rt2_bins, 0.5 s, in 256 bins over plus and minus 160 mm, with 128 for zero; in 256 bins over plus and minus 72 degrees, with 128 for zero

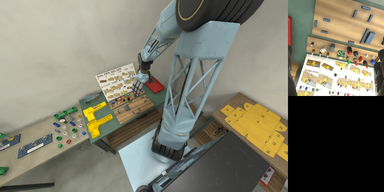R 531 -135 265, 9 2 -100, -25 97 0, 152, tips 0 -92 176, 30 90 178, 0 90 178, -30 90 178. Base. Camera 6 165 875, 55 -32 -77, -51 -86 0

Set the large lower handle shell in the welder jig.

0 135 193 143 130 118 108 0 128 128 128 128 128 128 128 128 128 128 128 128 128 128 128
